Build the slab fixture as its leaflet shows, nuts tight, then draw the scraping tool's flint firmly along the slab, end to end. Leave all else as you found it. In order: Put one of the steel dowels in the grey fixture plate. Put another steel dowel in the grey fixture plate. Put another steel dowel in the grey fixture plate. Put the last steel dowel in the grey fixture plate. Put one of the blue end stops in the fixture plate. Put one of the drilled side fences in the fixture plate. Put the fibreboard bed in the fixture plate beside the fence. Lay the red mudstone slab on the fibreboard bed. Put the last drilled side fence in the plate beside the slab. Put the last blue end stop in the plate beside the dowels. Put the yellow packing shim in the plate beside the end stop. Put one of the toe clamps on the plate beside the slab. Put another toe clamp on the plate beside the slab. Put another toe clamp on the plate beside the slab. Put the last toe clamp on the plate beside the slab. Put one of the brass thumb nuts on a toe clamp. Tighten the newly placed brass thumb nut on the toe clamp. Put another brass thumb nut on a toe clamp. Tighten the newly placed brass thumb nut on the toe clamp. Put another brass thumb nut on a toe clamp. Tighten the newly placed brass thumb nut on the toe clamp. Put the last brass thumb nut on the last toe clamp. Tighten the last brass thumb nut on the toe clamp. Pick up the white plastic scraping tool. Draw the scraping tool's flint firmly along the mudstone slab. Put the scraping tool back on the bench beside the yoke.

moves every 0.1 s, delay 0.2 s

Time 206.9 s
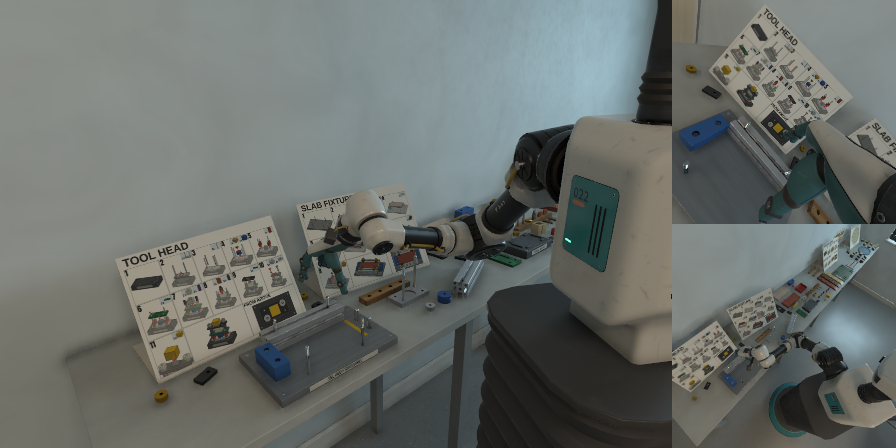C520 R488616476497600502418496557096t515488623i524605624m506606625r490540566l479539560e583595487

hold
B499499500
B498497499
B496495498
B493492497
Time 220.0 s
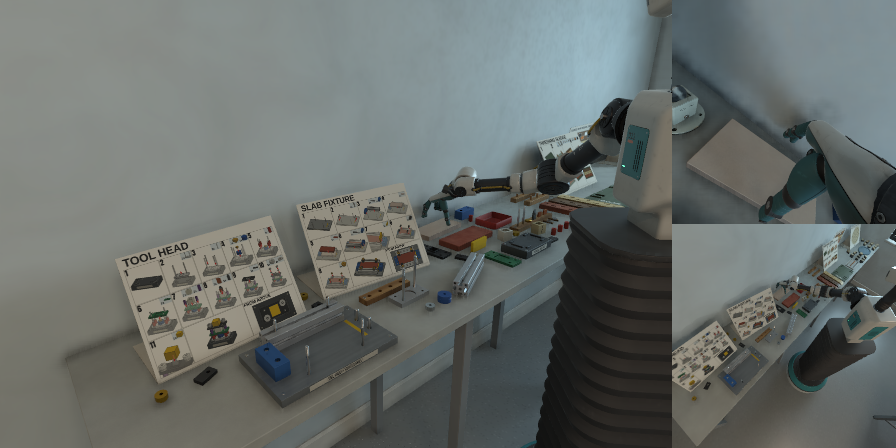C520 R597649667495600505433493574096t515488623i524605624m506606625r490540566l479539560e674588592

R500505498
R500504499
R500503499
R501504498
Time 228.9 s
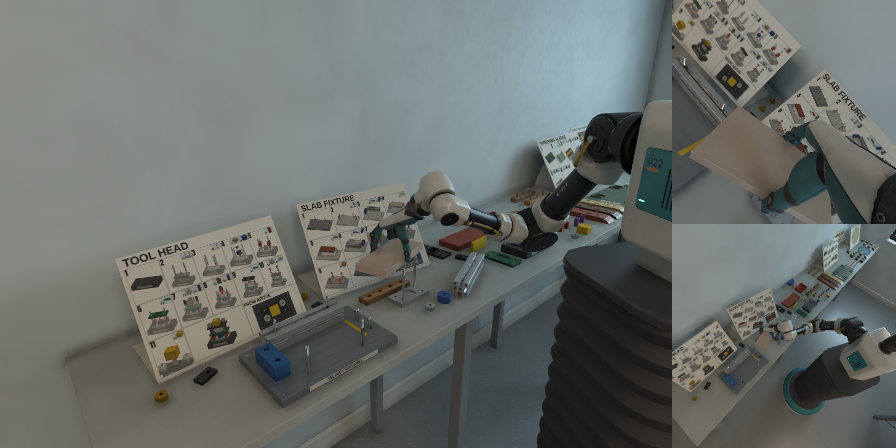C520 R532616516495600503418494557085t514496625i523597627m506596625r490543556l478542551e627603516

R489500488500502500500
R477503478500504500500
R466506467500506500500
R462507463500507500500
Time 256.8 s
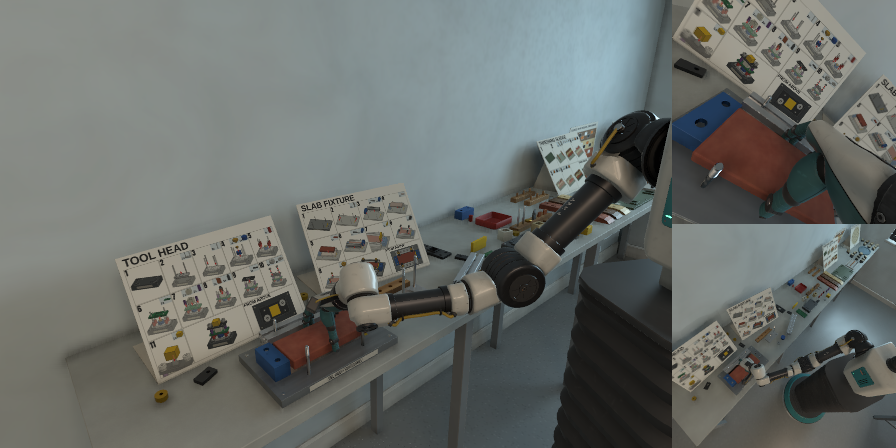C520 R486646469490599512439485578095t515491624i524600626m506602625r490543556l478542551e587600443

R500495502506500504500m500500501r500499502l500499501
R497498506i500501500m501500500r500497503l500500503
R495499509i500502500r500498506l500499503
R495499509t500503501r500500504
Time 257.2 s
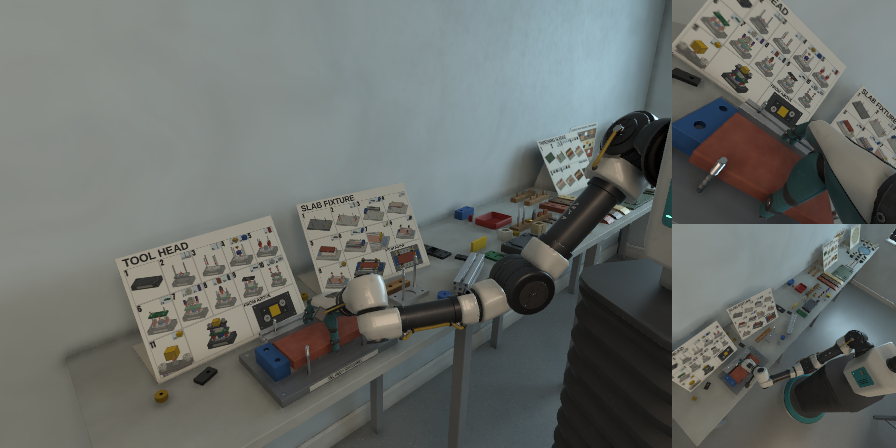C520 R486645469484597520441474576096t515490624i524600626m506602626r490542557l478541552e589602442

R495498509t500506502r500500504l500500502
R495498509t500510503l500500502
R496499507t500511503
R497499505t500511503r500500501
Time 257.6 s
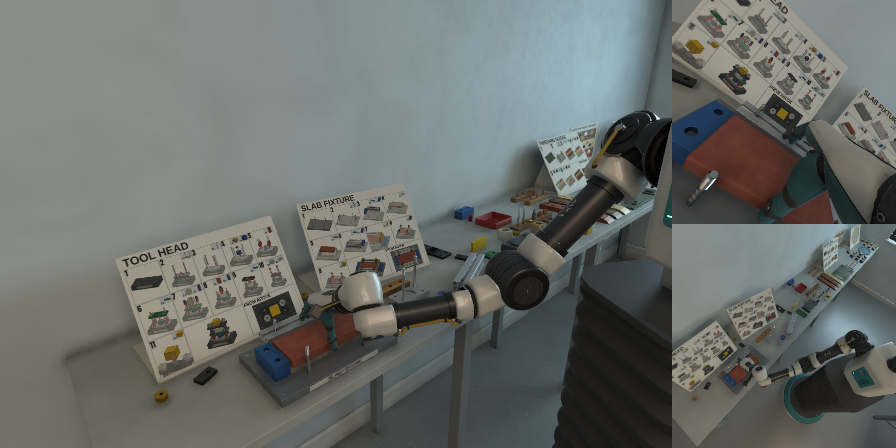C520 R483645472484597520440474576096t515485622i524602626m507602625r490541563l478541555e586600444

Rt500510503
Rl501499501
R500498502501500501500t500513504
R500498502t501514504
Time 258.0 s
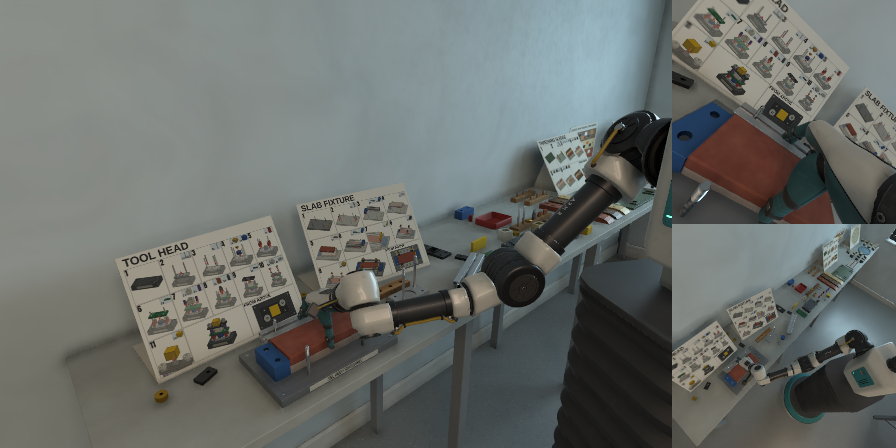C520 R482645473484597520440475576096t515487623i524602626m507602625r490541563l478541556e585599444

Rt501515504
Rt501516504l500500501
R500498503t501516504
R501487500498501498500t501516504
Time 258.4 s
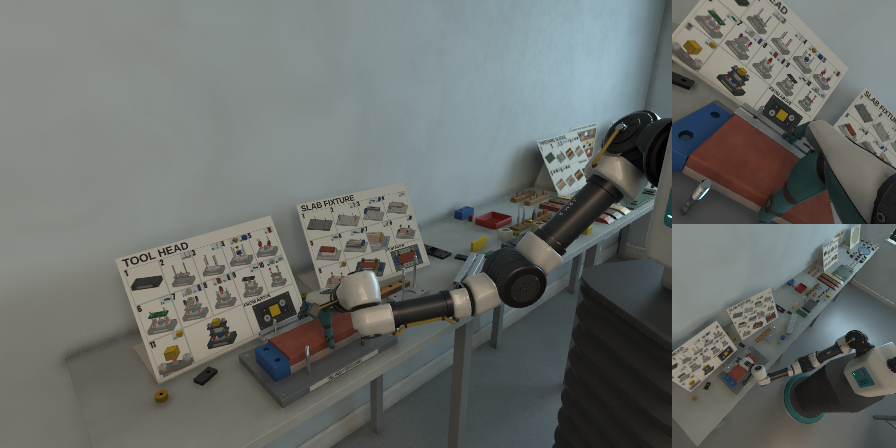C520 R483645473483597520440474576096t515488623i524602626m507602625r490541564l479540557e586599444

R504472496494501495500t501516504
R503461495492500495500
R503460496492499495500
R503475497495499496500t499496499r500500501
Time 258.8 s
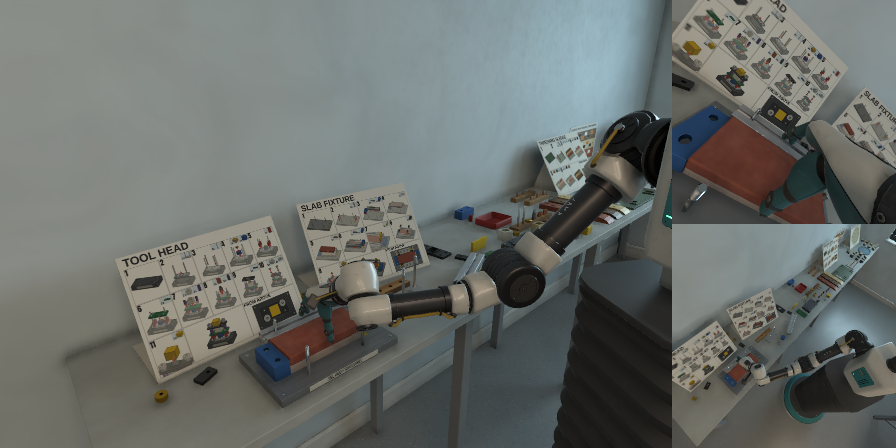C520 R484639472488598516440480577090t516497626i524602626m507602625r490541564l478540558e586599444

R502486497t499489498r500500502l501500501
R502496498t499489497
Rt500493498
Rl500499501
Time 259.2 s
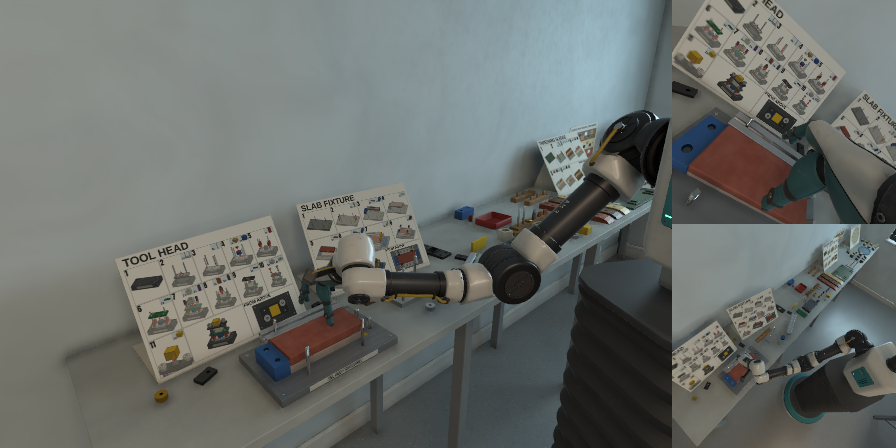C520 R484631471492599510438487578093t515494625i524602626m507602625r490541565l479540559e584597444

R504495504500499500500t500508500i500493500m500490500
R513487514499494500500t500511500i500490500m500488500
R523479525499489500500t500511500i500491499m500488500
R530474532500485500500t500509500i500491499m500495500
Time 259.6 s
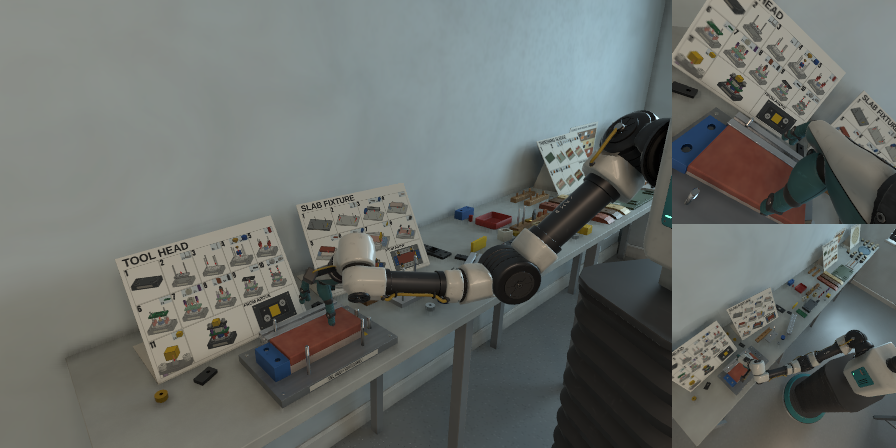C520 R485630472492599510438487577085t515497625i524597626m507597625r490541566l479539560e584598445

R532472533500484499500t500505500i500496500m500495500
R531472532500485499500t500501500i500499500m500499500
R525477525500487499500t500507500i500497500m500496500l500500499
R514487513t500501500i500498500m500498500l500501500
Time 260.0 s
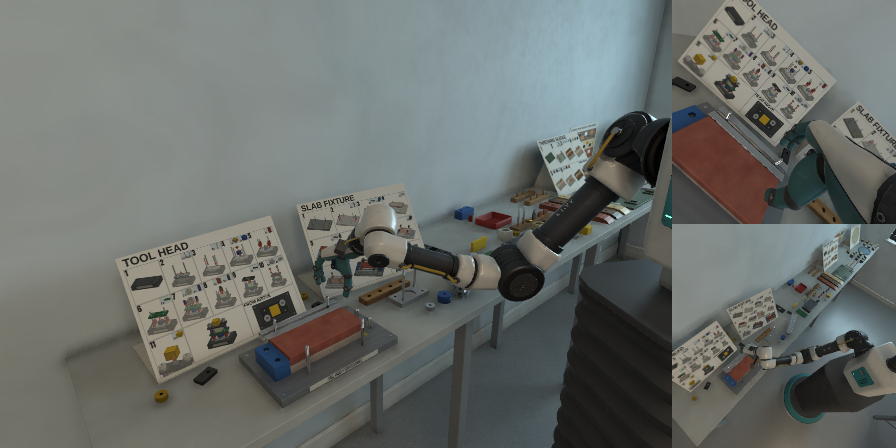C520 R495621485491599508424488563066t515507625i524588625m507588625r490541566l479539560e593604458

Rt500507500i500496500m500496500
R500498498t500498500i500499500m500499500l500500501
R500498498500500500500
Rm500501500
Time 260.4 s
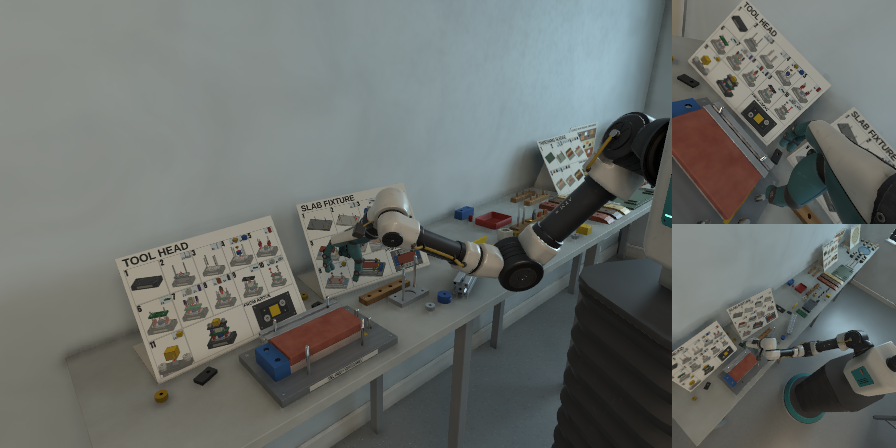C520 R500616491490599507418488556059t515511625i524585625m507585625r490541566l479540559e598605469

hold
B495499497
B486496489
B475493480
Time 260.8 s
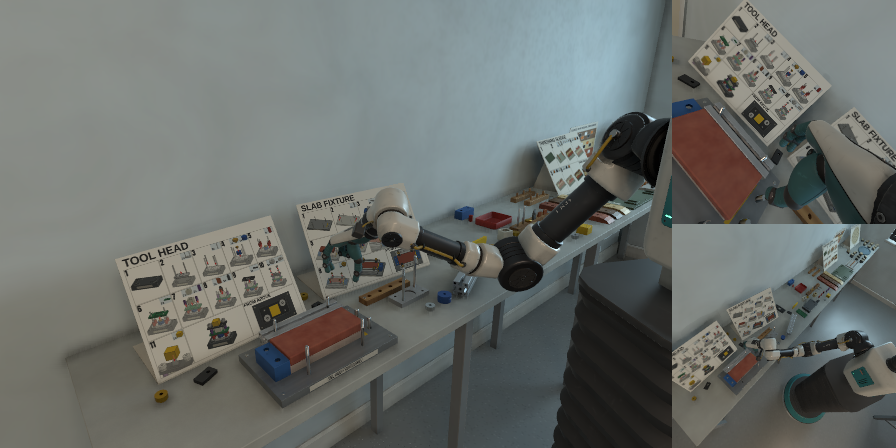C520 R500616491491599507418489556061t515509625i524585625m507585625r490541566l478539560e598605470

B464490472
B454487466
B448486461
B445486458
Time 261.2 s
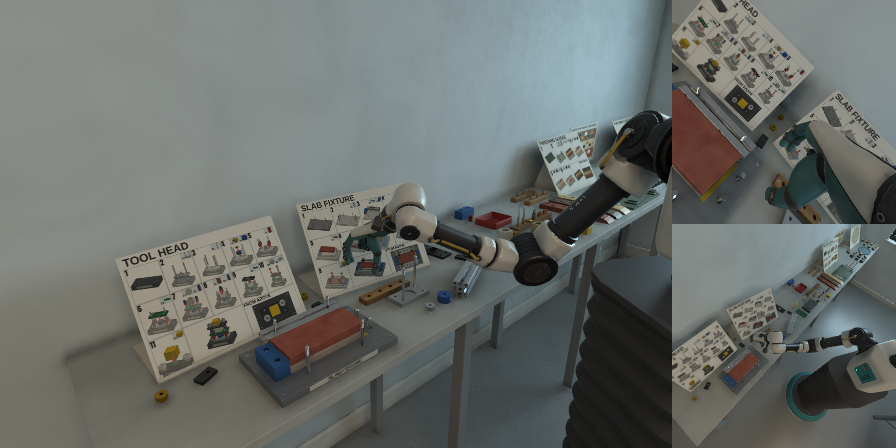C520 R520616507491599507423489562062t515508625i524585625m507585625r490541566l478539560e617605480

B445486458
B447486460
B452487463
B460489469
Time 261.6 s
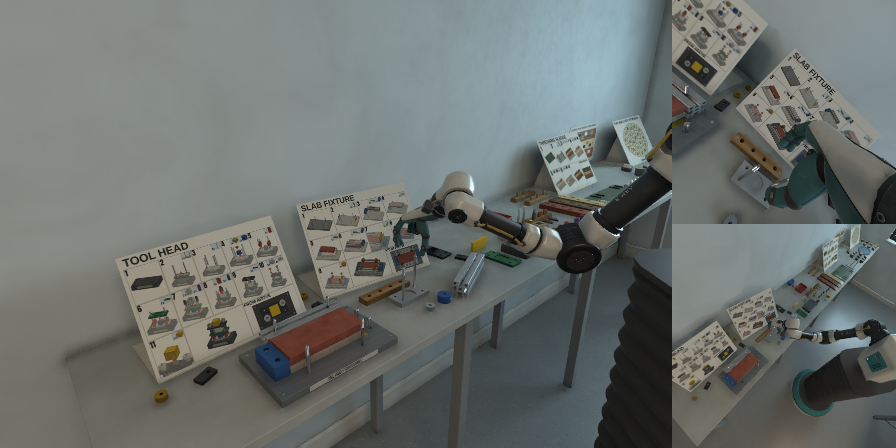C520 R552616528492599508430488570062t515508625i524585625m507585625r490541566l478539560e640605488

B470492477
B482495486
hold
hold
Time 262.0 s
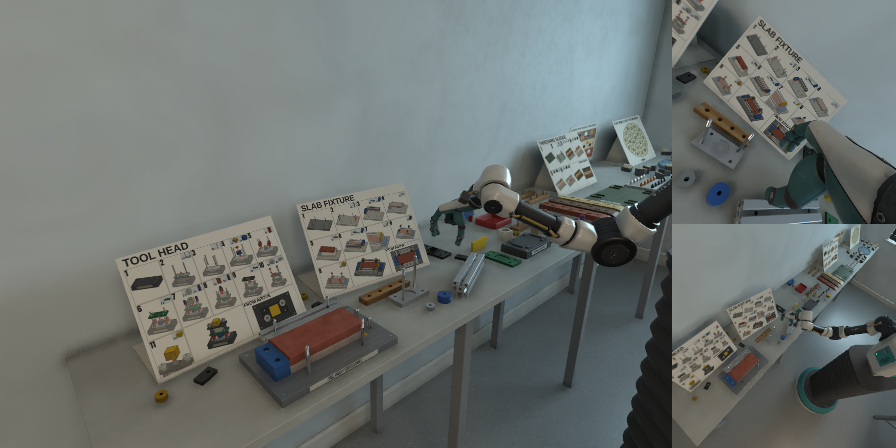C520 R578616541492599509436488576062t515508625i524585625m507585625r490541566l478539560e664605495

hold
hold
hold
hold
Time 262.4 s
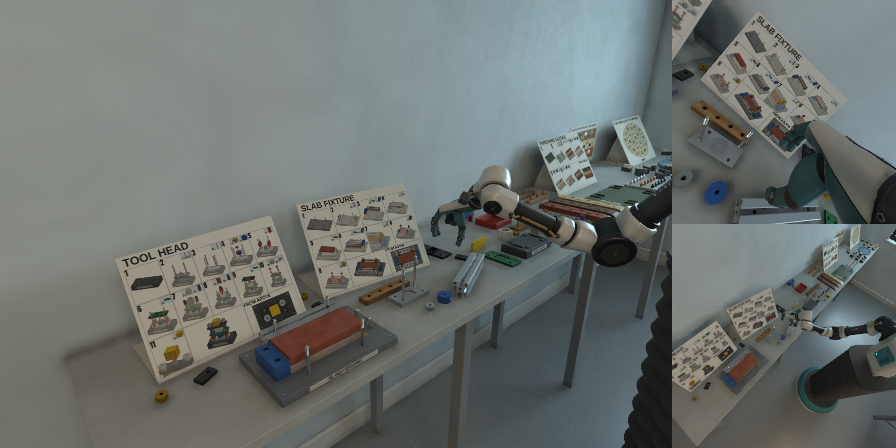C520 R577617541493599509436489576062t515508625i524585625m507585625r490541566l478539560e666605495

hold
hold
hold
R512510508500495500500
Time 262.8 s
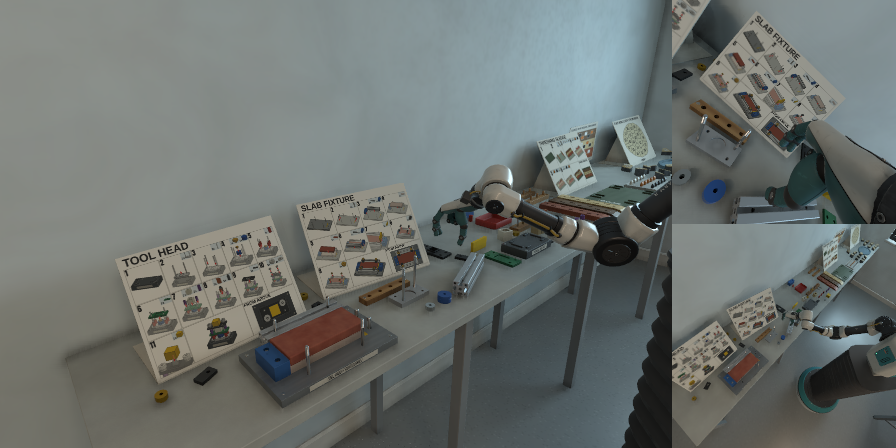C520 R578616542492599509436488576062t515508625i524585625m507585625r490541566l478539560e666605496

R526523518500489500500
R538532525500485499500
R540533526499484500500
R539534526499484500500
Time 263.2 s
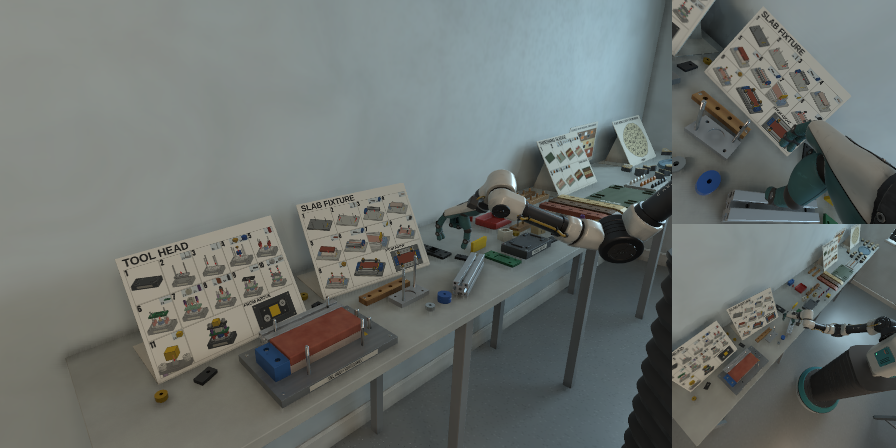C520 R583623547492599508429489570062t515508625i524585625m507585625r490541566l478539560e674605501

R535533523499485500500
R527529518500488500500
R519526512500492500500
R510516506500496500500
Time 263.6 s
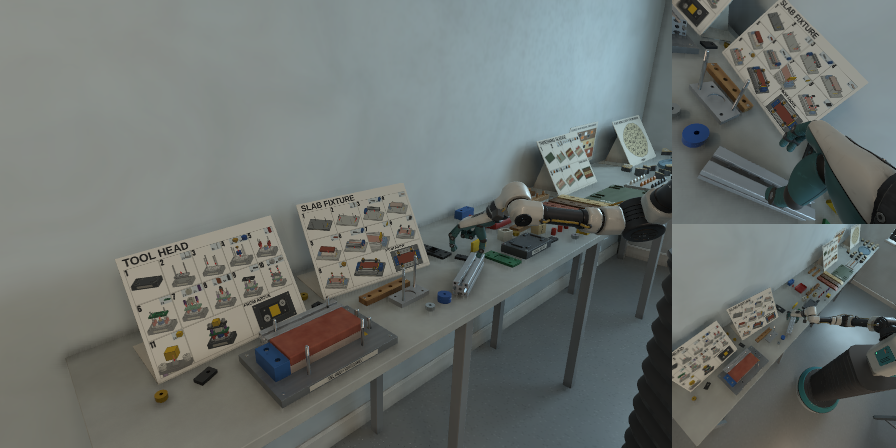C520 R597636557491599506416490553062t515508625i524585625m507585625r490541566l478539560e697600518

hold
hold
hold
R499509498
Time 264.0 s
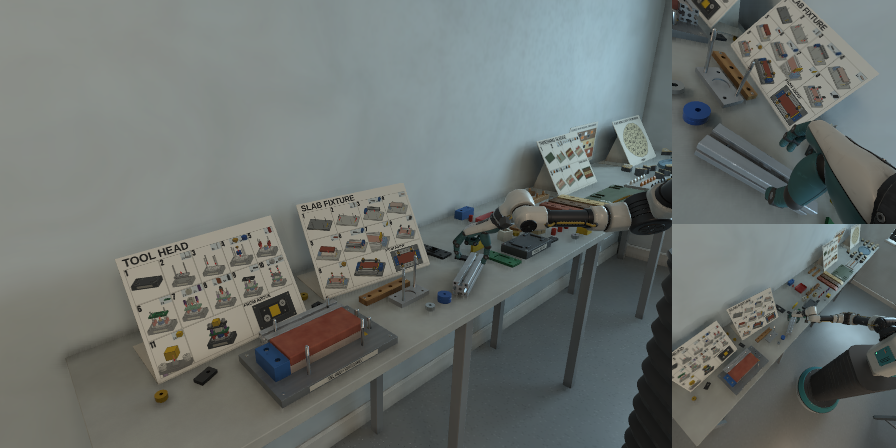C520 R601642560491599505413490549062t515508625i524585625m507585625r490541566l478539560e703597521

R499519497
R499523497500499501500
R499517498
R499509499
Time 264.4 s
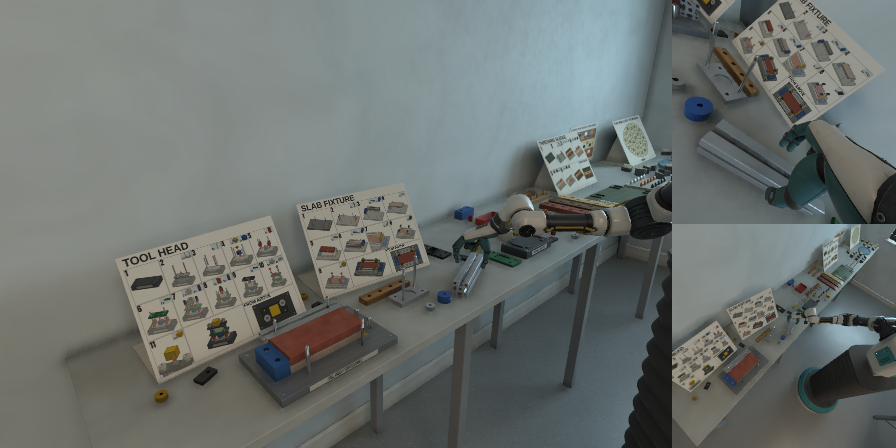C520 R601647560491599505413490549062t515508625i524585625m507585625r490541566l478539560e702599519

hold
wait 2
Rt500504500i500495500m500495500
hold
Rt500504500i500495500m500495500
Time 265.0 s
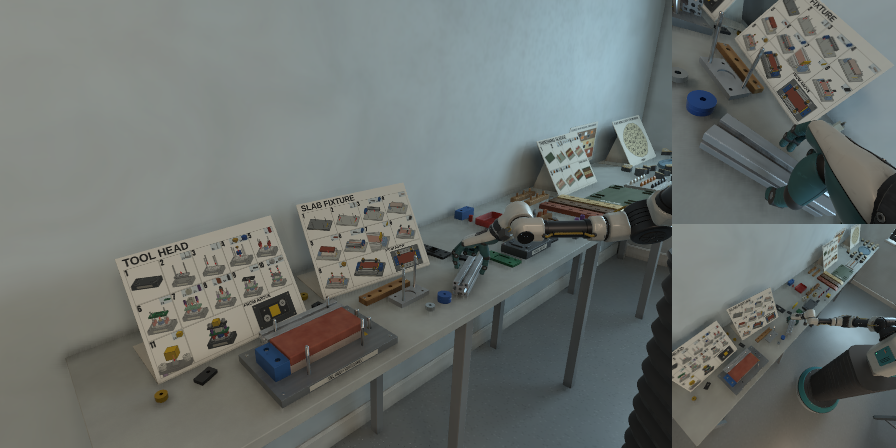C520 R600651560490599505413489548062t515508625i524585625m507585625r490541566l478539560e701601516

Rt500504500i500495500m500495500
Rt500504500i500495500m500495500
Rt500504500i500495500m500495500
Rt500504500i500495500m500495500
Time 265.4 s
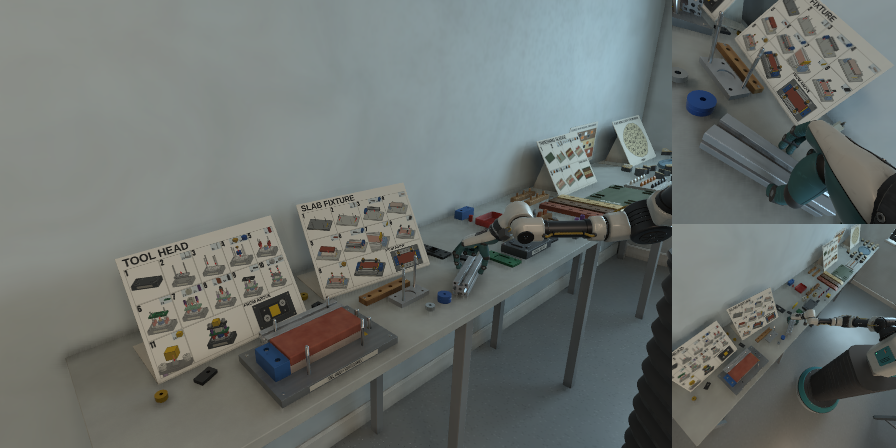C520 R600651560490599505413489548050t515513625i524578625m506578625r490541566l478539560e701601516

Rt500504500i500495500m500495500
Rt500505500i499500500m500500499
R501499498t501516497i499493499m500493498r500500499l501500498
Rt502532491i498485496m499486495r500500497l501500497
Rt504542484i498477494m499478492
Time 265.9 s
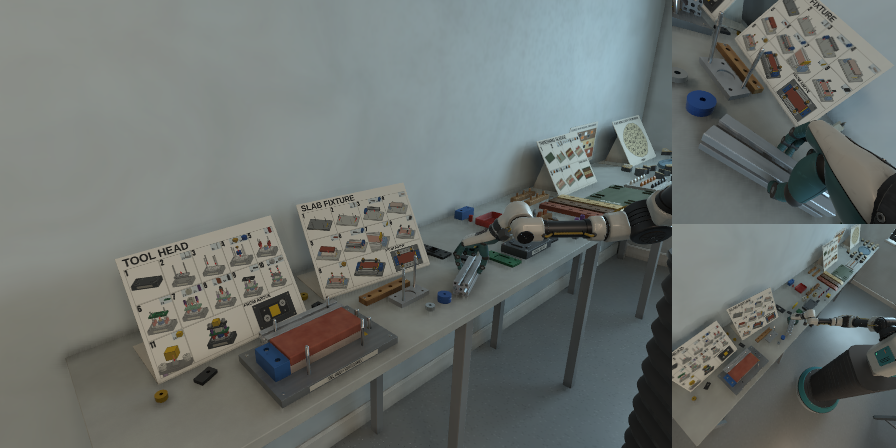C520 R600651560490599505413489548043t515516625i524574626m507574626r490541566l478539560e701601516

Rr500500497l501500497
Rt504542484i498476493m499477492r500500497
Rl501500498
Rr500500497l500500498
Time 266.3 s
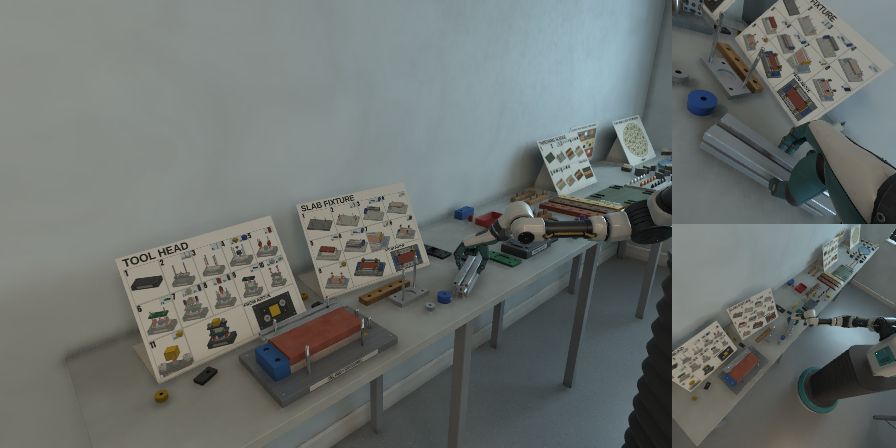C520 R600651559490599505413489548039t515520624i524574625m506574625r490540563l479539557e702601516

hold
Rr500501497l500500498
hold
R500496499l500501498
R498480497500502500500r499501498
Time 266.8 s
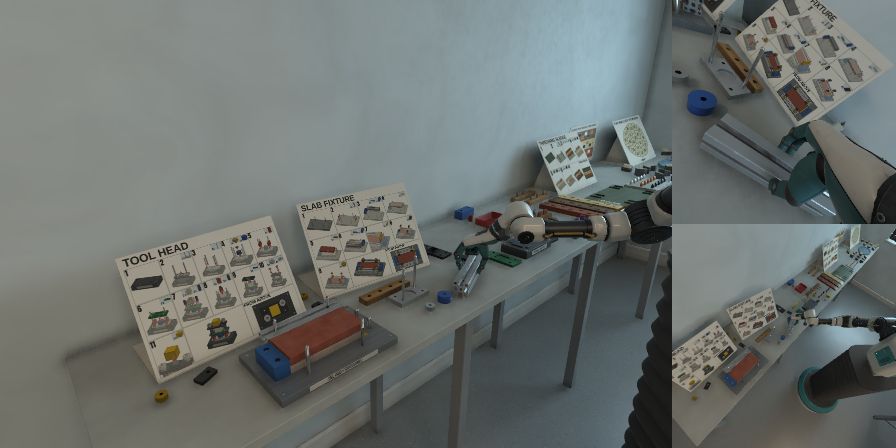C520 R600651559490599505413489548039t515520625i524573625m506573625r491541558l479539553e701601516

R494463493500504500500
R486450485501508500500
R480449476500513500500t505543483r500502499l500501499
R474450471500516500500
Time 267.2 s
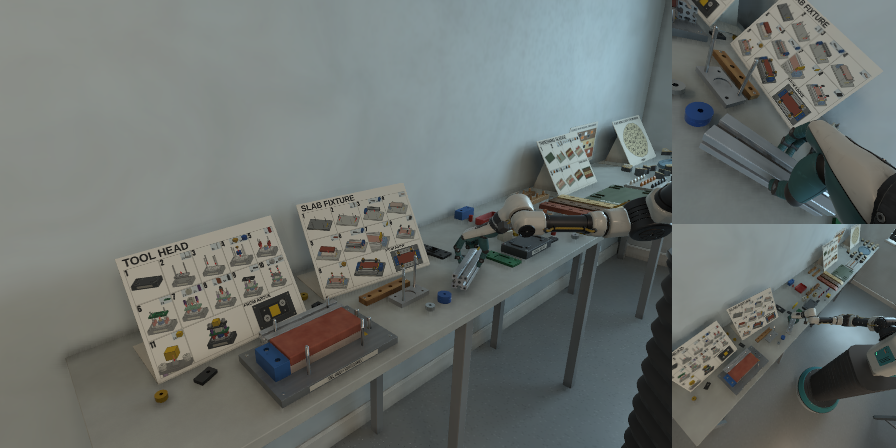C520 R599643558491599505415490551039t515519625i524573625m506573625r490542556l479540552e702599518

R472452469500517500500
R473456470500516499500
R475460473500515500500
R484473482500510500500
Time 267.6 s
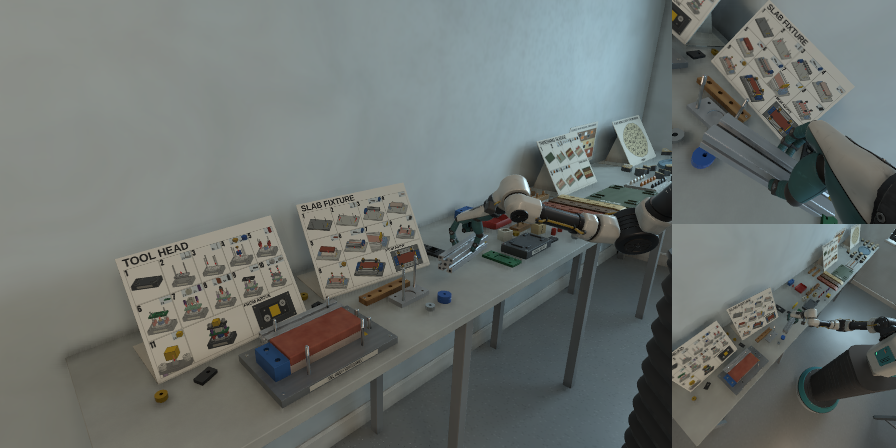C520 R590625547492599507427489568039t515519625i524573625m506573625r490543556l478541551e689604510

hold
R501496498
hold
hold
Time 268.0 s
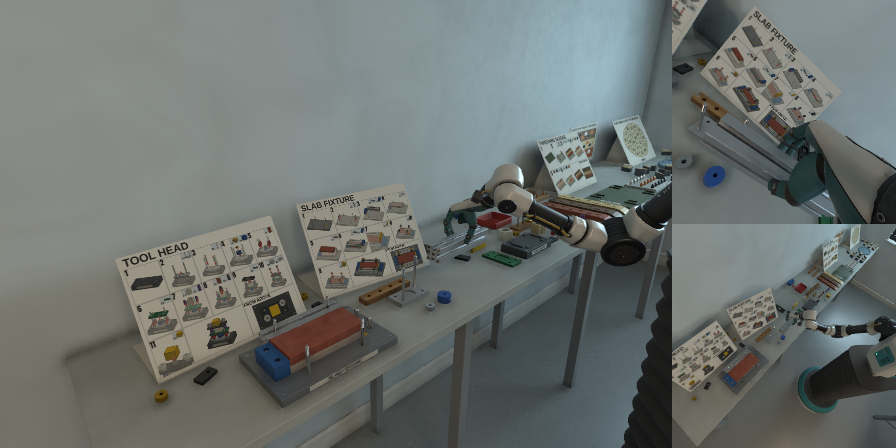C520 R585616541493599508436490576039t516519625i524573625m506573625r490543556l478541551e674607499

hold
hold
hold
R500497498
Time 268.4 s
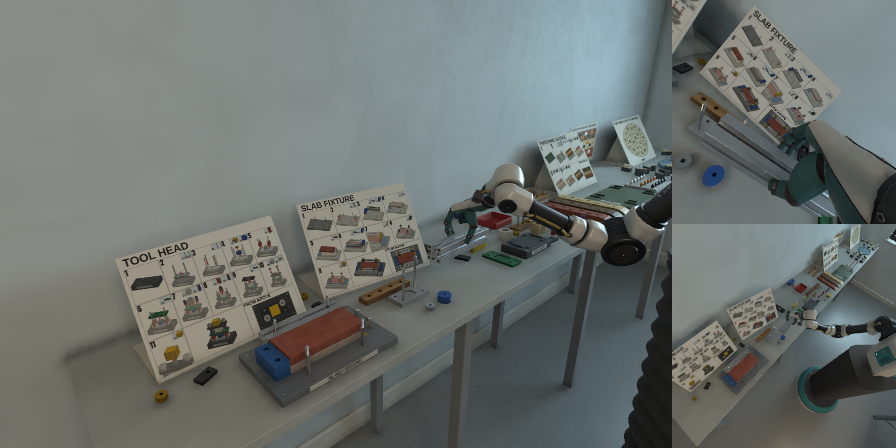C520 R585616541493599508436490576039t516519625i524573625m506573625r490543556l478541551e674607499

hold
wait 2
B502502502
B509507509
Rt503543483l500501500 B519515519
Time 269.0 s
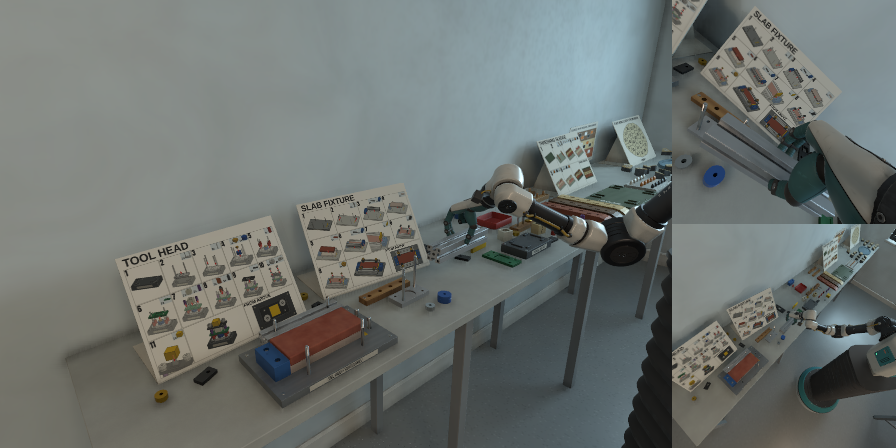C520 R585616541493599508436490576039t516519625i524573625m506573625r490543556l478541551e674607499

B528523528
B535530535
B540535541
R499498498 B543537544
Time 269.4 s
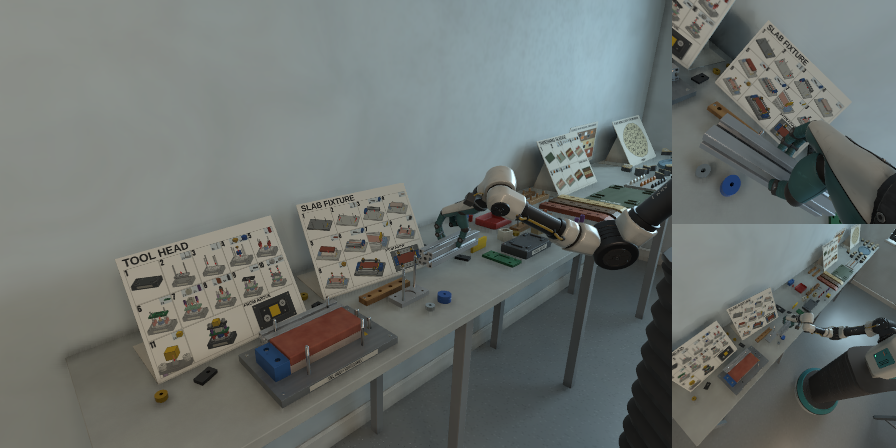C520 R573616532492599507432489573039t515519625i524573625m506573625r490543556l478542551e662607492

B543537544
B541535542
B535530537
B529524530
